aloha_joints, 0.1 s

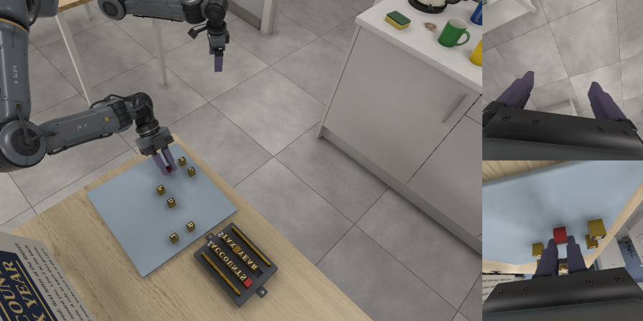R joints -14 64 -38 122 11 -87 111, 316 -430 38, 29 -57 -76, 89 45 0, 19. L joints 27 -12 -22 72 1 -102 23, 545 18 75, 0 0 -100, 0 100 0, 94. Torso joints 527. Base. Camera 329 -1063 932, 19 56 -80, 97 -23 7
[0.478, -0.203, -0.381, 1.261, 0.023, -1.777, 0.407, 1.00, -0.239, 1.116, -0.670, 2.136, 0.200, -1.511, 1.933, 0.20, 0.527, 0.000, 0.000, 0.000]

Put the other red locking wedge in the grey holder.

[0.478, -0.203, -0.381, 1.261, 0.023, -1.777, 0.407, 1.00, -0.241, 1.116, -0.668, 2.138, 0.201, -1.512, 1.931, 0.11, 0.527, 0.000, 0.000, 0.000]
